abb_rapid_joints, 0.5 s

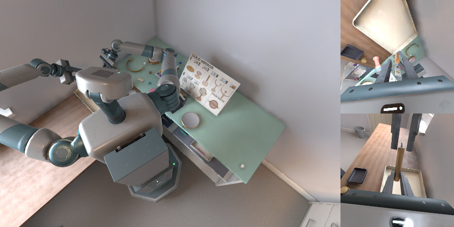R joints 66 35 -65 98 108 -65 -50, 589 1 230, -13 78 -61, 98 20 5, 20. L joints 119 41 -120 118 111 -35 136, 572 60 305, 16 -59 -79, 91 -21 35, 40. Torso joints 705. Base. Camera -281 -31 1110, 38 -24 -89, -53 -84 0
T_ROB_R: MoveAbsJ [66.1,34.9,-64.6,98.4,108.2,-64.6,-50.3], vmax, fine, tool0;
T_ROB_R: g_MoveTo 20.3;
T_ROB_L: MoveAbsJ [118.6,41.0,-119.8,117.7,110.6,-34.5,136.0], vmax, fine, tool0;
T_ROB_L: g_MoveTo 40.4;
Set_torso [704.8];
Set_base [0.0,0.0,0.0];

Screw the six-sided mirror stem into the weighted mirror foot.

T_ROB_R: MoveAbsJ [66.0,35.0,-64.5,98.5,108.3,-64.5,-50.4], vmax, fine, tool0;
T_ROB_R: g_MoveTo 8.4;
T_ROB_L: MoveAbsJ [116.2,37.2,-121.6,116.8,105.6,-30.3,140.2], vmax, fine, tool0;
